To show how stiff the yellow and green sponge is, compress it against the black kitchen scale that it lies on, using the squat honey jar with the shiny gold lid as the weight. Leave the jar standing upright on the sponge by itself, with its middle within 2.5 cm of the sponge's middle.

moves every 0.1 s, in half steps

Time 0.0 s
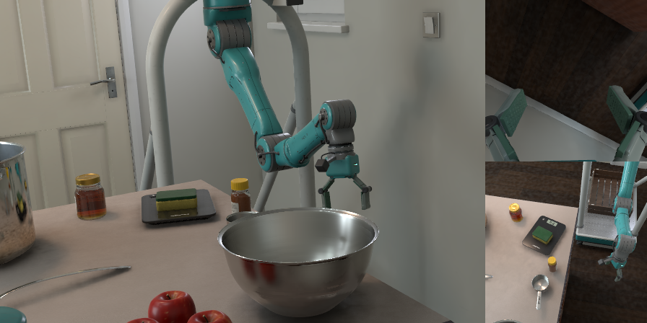C514 R553641680503598482418513556096

R500498502
R490490501492496501500
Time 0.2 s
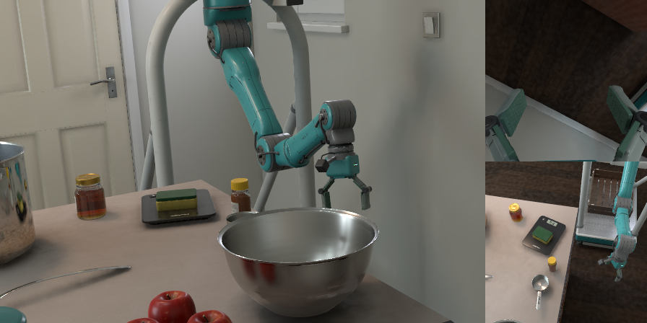C514 R553641680503598481418513556096

R472476498480490501500
R454462500471486502500
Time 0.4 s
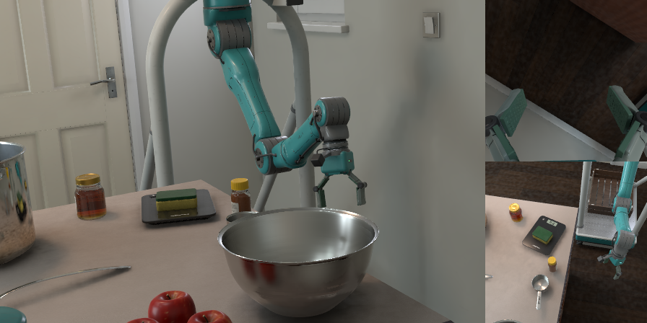C514 R549638680504596472416518550096

R439452500467486503500
R426444498467488507500
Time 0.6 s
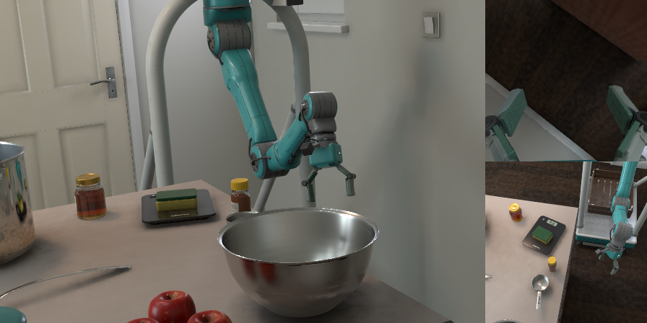C514 R542632680504592460413523543096

R418436497466488511500
R413432498468490516500
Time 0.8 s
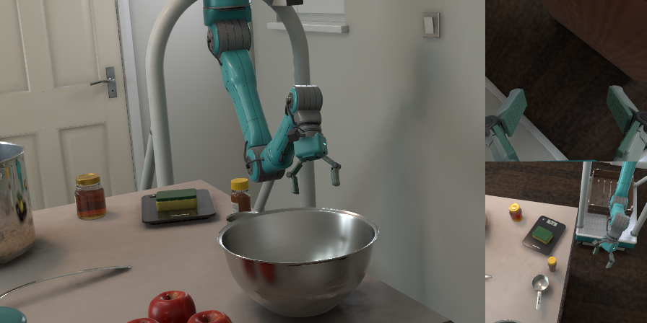C514 R532625679502586449410524536096

R413432498469492518500
R411436498477494519500
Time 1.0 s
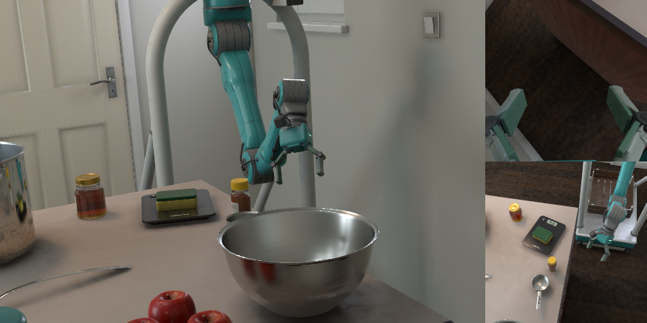C514 R525620679499581441408522532096

R411438500489494521500
R409442501497494522500
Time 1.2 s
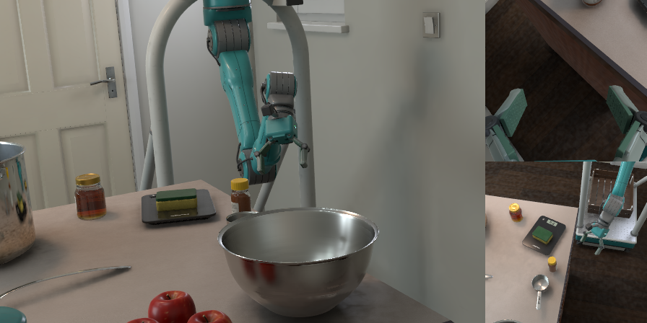C514 R513611679493577437405514528096

R407444503501494520500
R403448503503494519500
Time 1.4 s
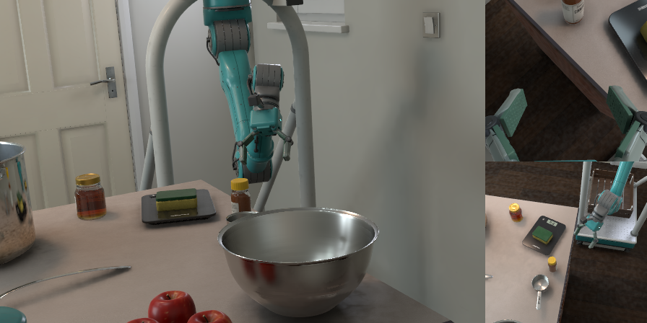C514 R502605679489577437404507525096

R400454504504498517500
R398460504503506510500
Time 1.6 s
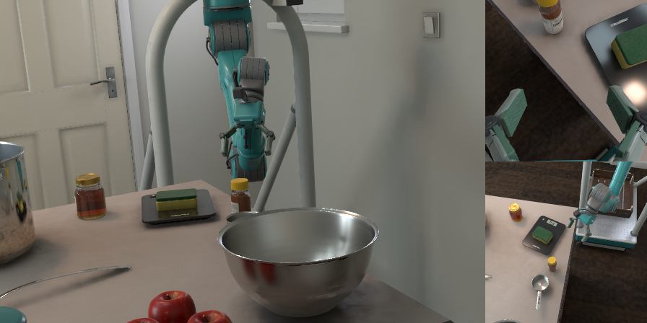C514 R491601679485577438403501525096

R398466506501514504500
R396476508500518502500
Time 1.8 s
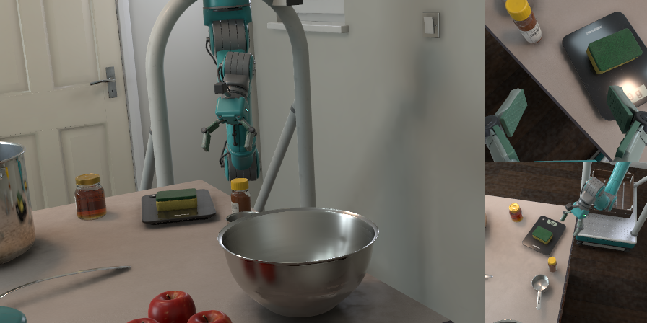C514 R479598680481577440405500531096

R394486507500520502500
R392494507500520500500
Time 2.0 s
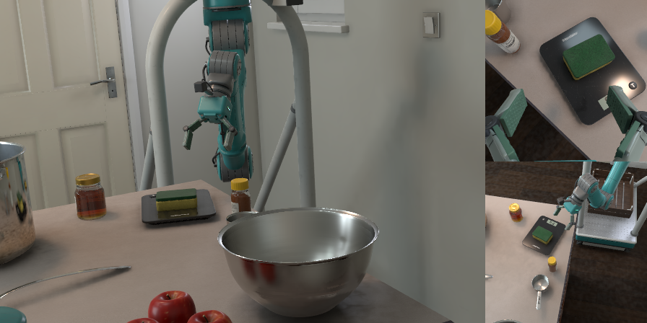C514 R467597680476577441407500538096

R392496505500520500500
R393498503500518500500
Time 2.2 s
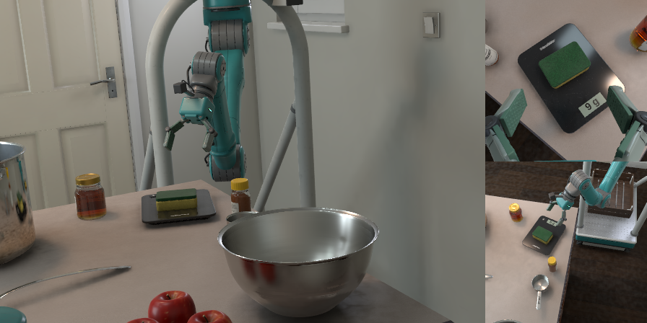C514 R455597680472578443411500545096

R393498501500518502500
R393496501500518502500
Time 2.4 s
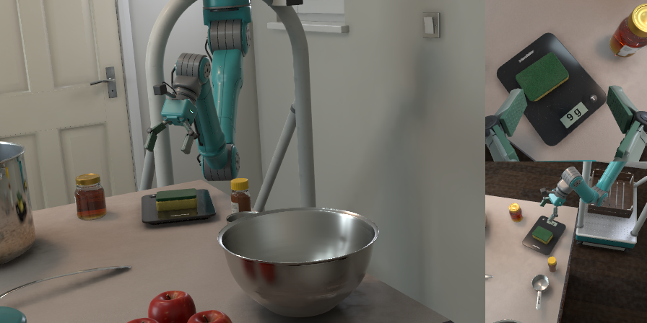C514 R443597680468577445414500551096

R395496499500518500500
R393498497500518500500
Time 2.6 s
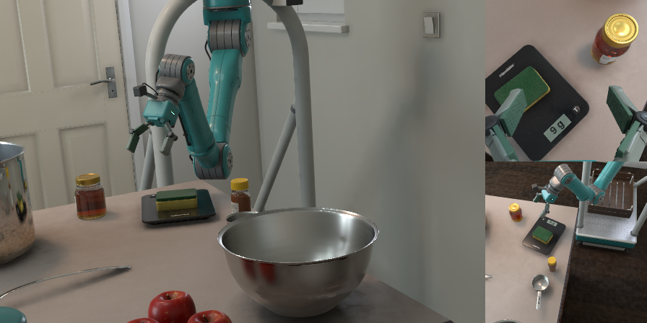C514 R434597680466578447416500555096

R394498495498518502500
R404496497498516502500
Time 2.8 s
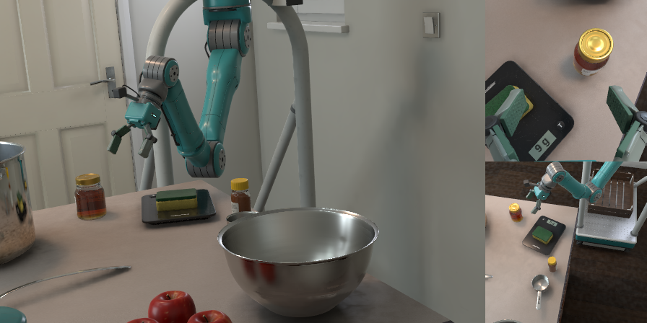C514 R419597679461577450421500562096

R418498497500512502500
R436498497500510500500
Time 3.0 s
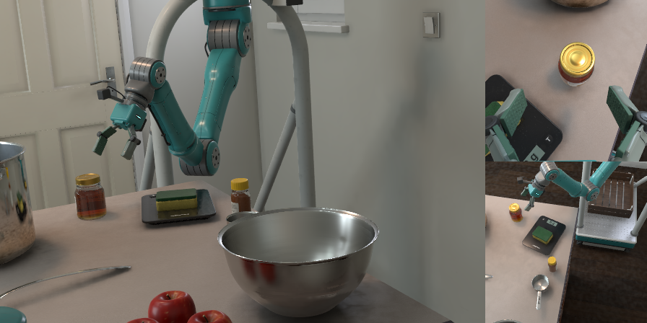C514 R411597678459578452424500565096

R454496498500508500500
R474496500
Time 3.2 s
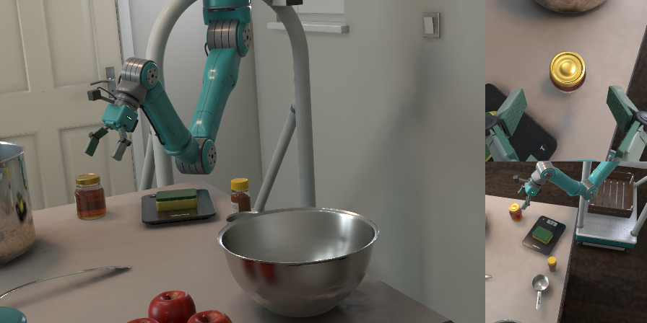C514 R406597678458578453426500567096

hold
hold
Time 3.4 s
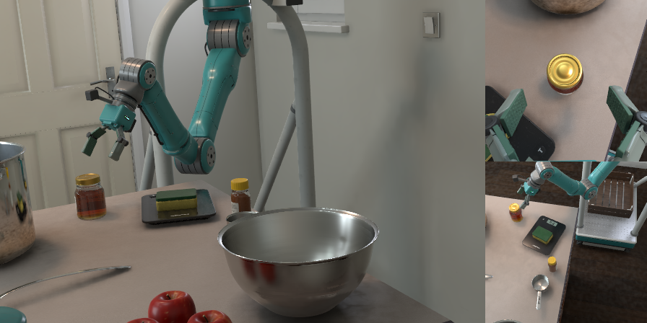C514 R406597678458578453426500567096

hold
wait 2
R502494502
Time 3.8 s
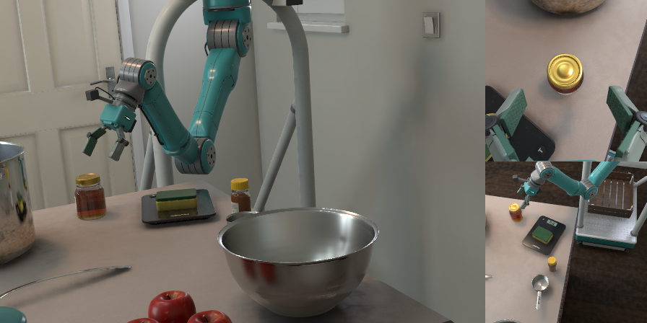C514 R406597678458578453426500567096

R501494504
hold
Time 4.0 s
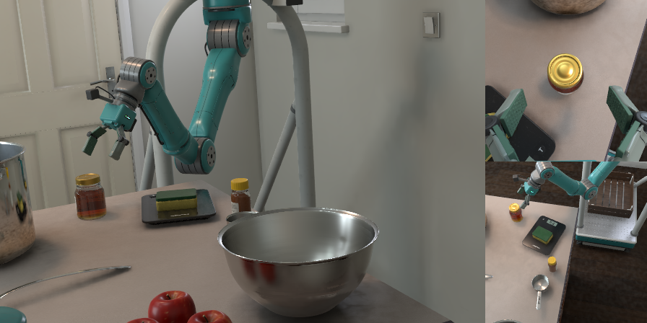C514 R406597678458578453426500567096

hold
hold
R496512497
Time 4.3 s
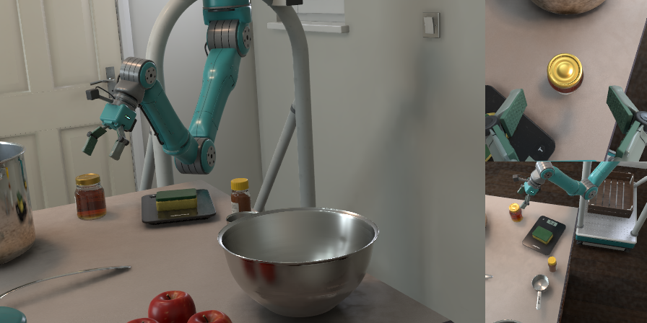C514 R406597678458578453426500567096

R491528491
R486542486
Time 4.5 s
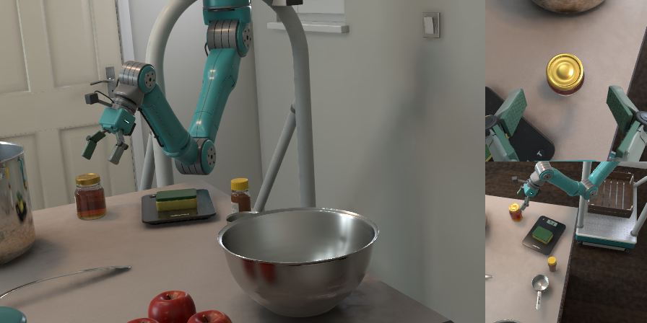C514 R405600677458578453426500567096

R482552481
R479562479
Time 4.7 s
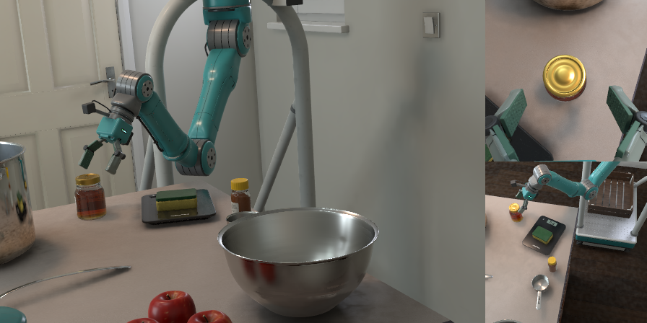C514 R403604675458578453426500567096

R478562481
R482552483
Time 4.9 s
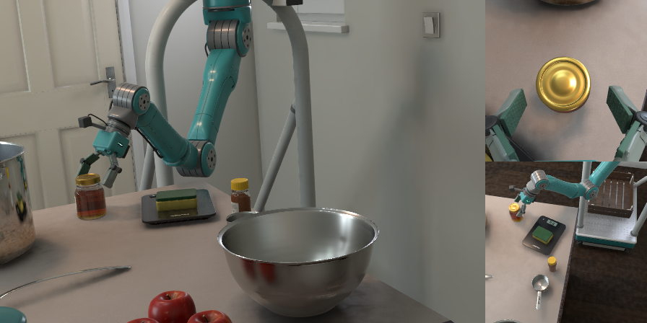C514 R400614672458578453426500567096

R486540486
R491528491
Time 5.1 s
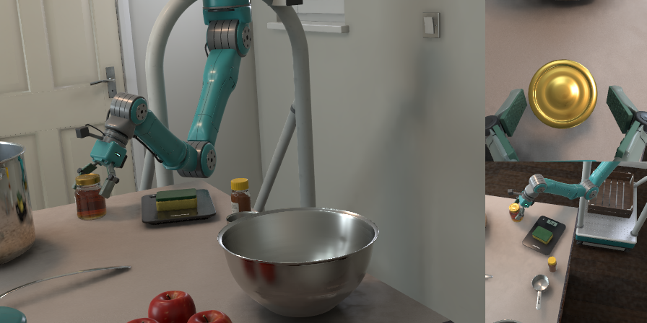C514 R398619670458578453426500567096

R494518497
R496508499
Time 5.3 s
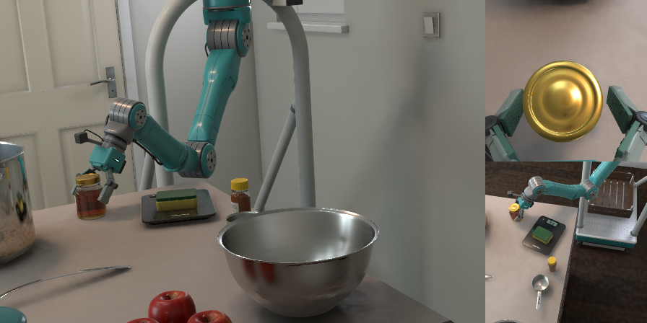C514 R398621669458578453426500567096

hold
hold
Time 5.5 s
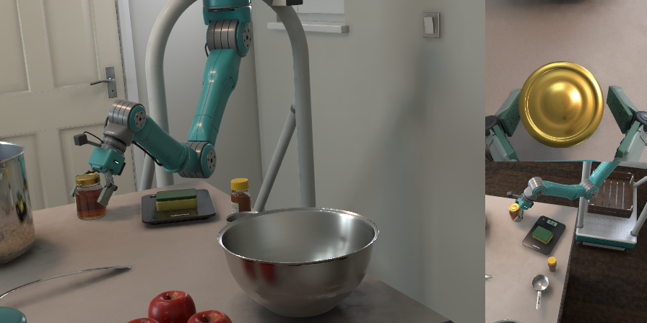C514 R397622669458578453426500567096

R502494502498500500462
hold
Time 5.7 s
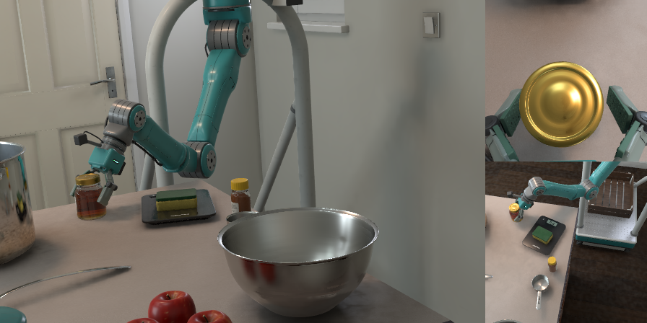C514 R398621669458577453426500567096

hold
R499498504
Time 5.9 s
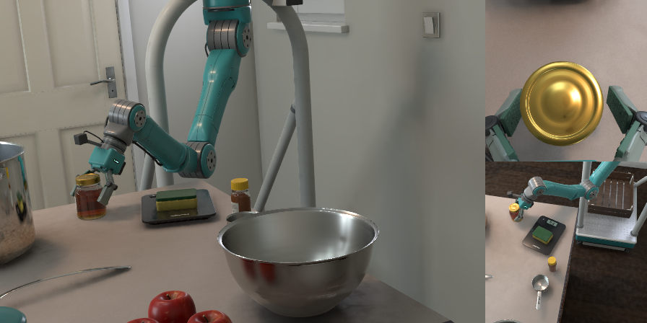C514 R398621669458577453426501567096

hold
hold
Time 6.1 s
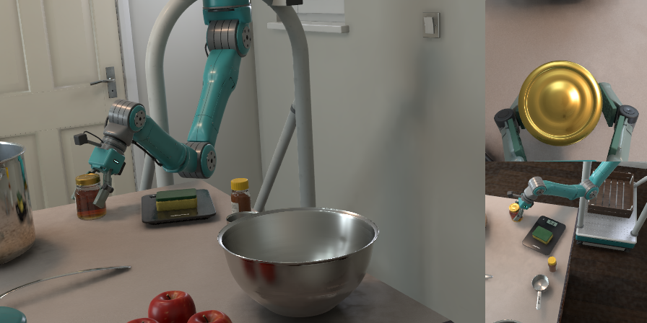C514 R398621669458577452426501567069

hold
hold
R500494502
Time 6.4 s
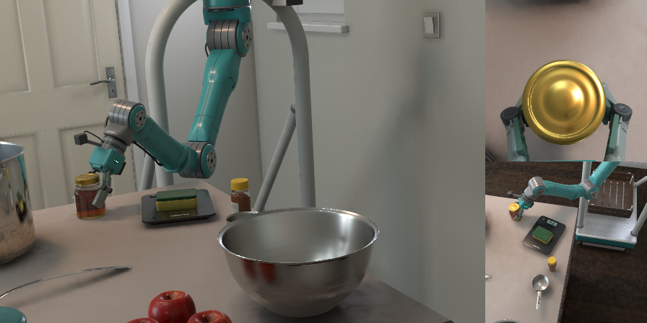C514 R398621669458577453426501567069

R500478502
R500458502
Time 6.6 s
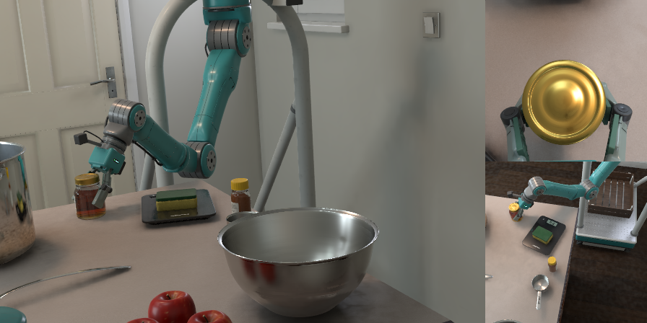C514 R398621669458577453426500567069

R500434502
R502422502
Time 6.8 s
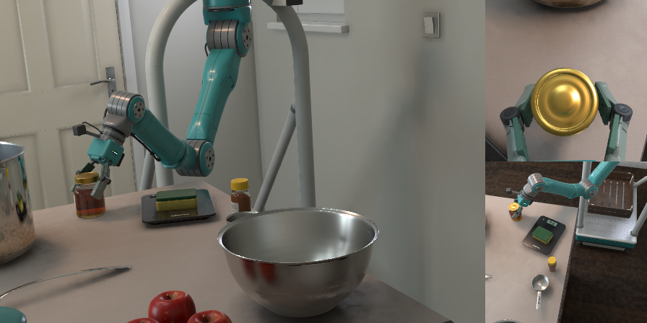C514 R398614669458577452426501567070

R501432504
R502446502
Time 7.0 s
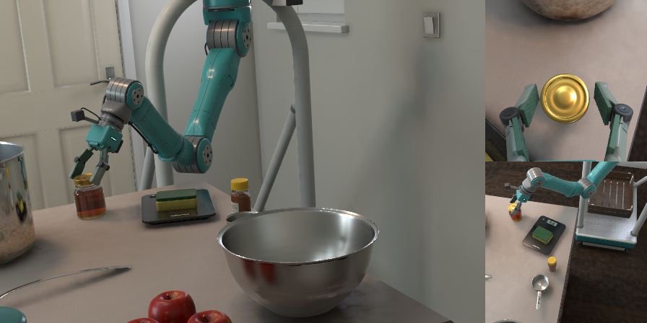C514 R398607669458577452426501567070

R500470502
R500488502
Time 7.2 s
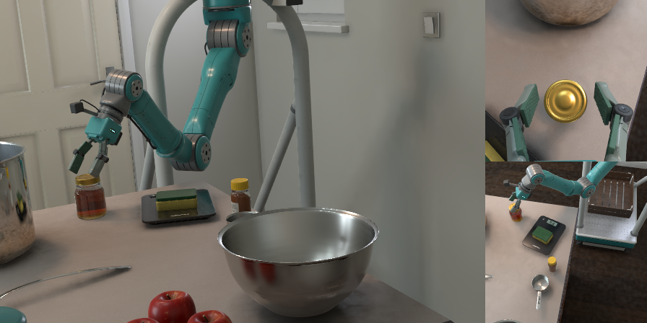C514 R398602669458577453426500567070

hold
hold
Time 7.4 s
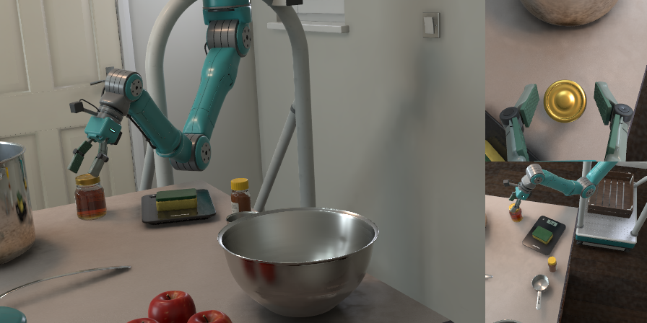C514 R398602669458577453426500567070

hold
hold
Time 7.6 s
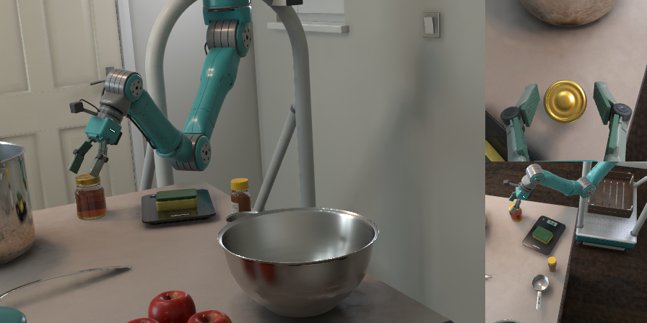C514 R398602669458577453426500567069

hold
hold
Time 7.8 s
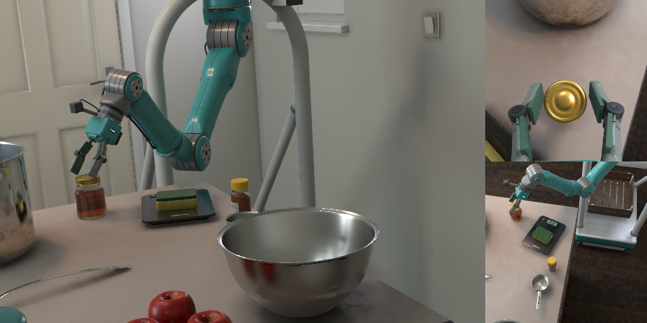C514 R398603669458577453426500567058

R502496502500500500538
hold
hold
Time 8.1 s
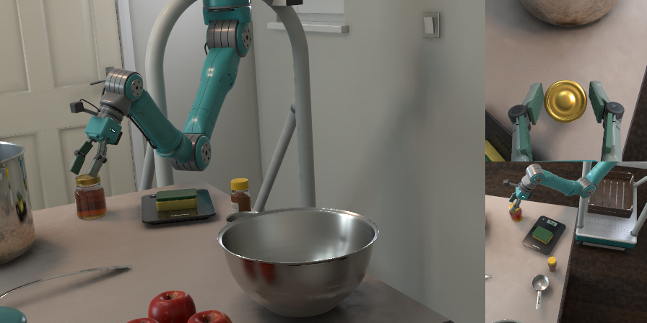C514 R398602669458577453426500567059

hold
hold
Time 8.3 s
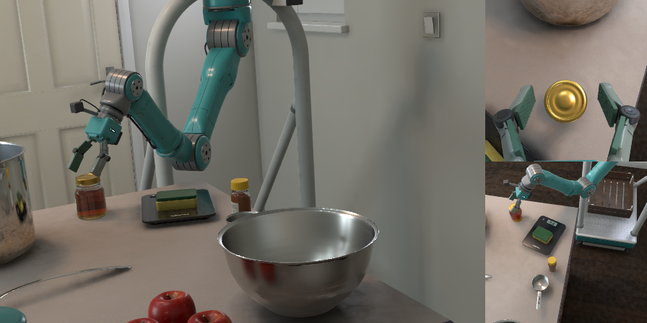C514 R398602669458577453426500567087

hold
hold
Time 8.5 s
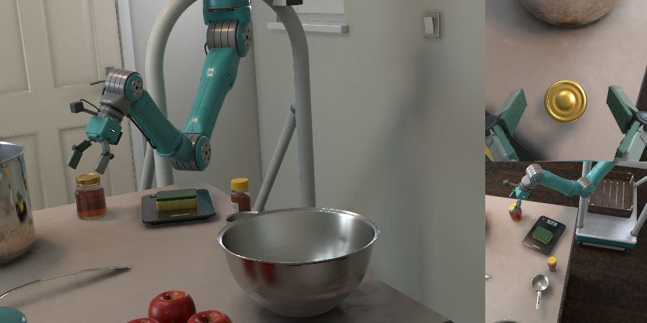C514 R398602669458577453426500567096

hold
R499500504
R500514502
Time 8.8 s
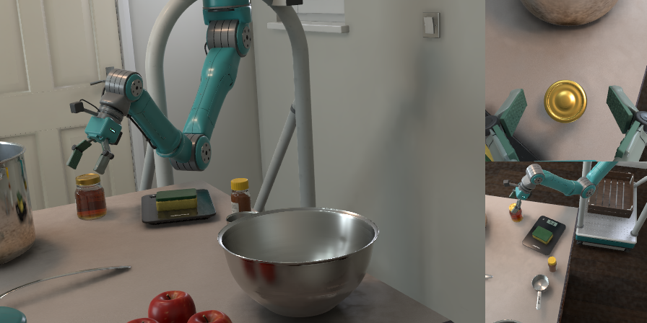C514 R398603669458577453426500567096

R500530502
R500546502
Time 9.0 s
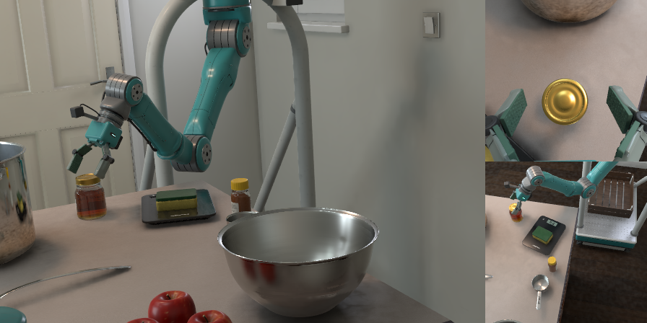C514 R398606669458577453426500567096

R500556502
R502554502500500502500
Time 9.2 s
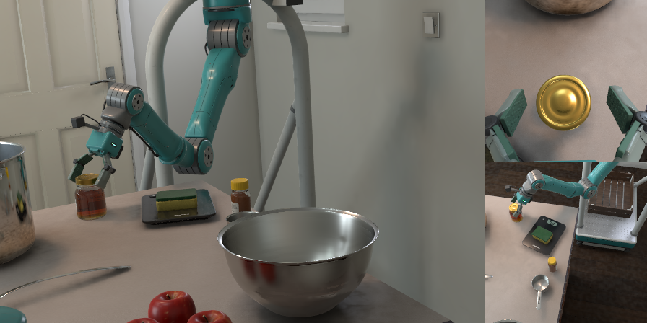C514 R397613669458578453426500567096

R502544502
R501532504
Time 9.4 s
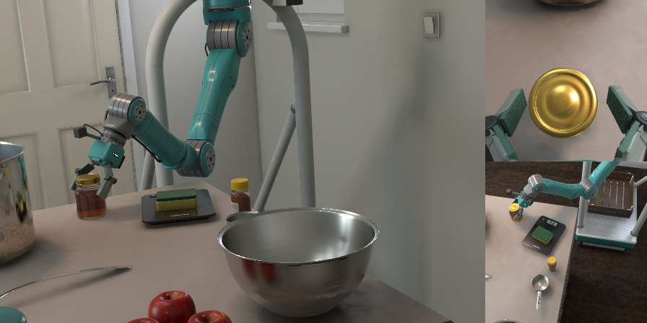C514 R398619669457577453426500567096

R500518502
R500508502
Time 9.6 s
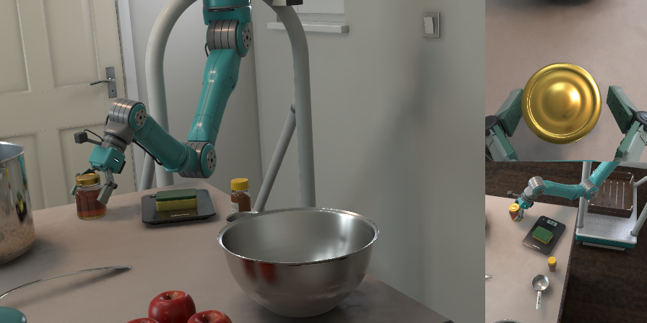C514 R398621669457577453426500567096

hold
hold
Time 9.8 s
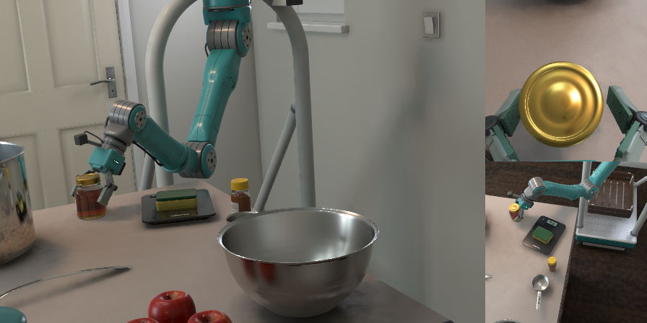C514 R398622669457577453426500567096

R502496502500500500462
hold
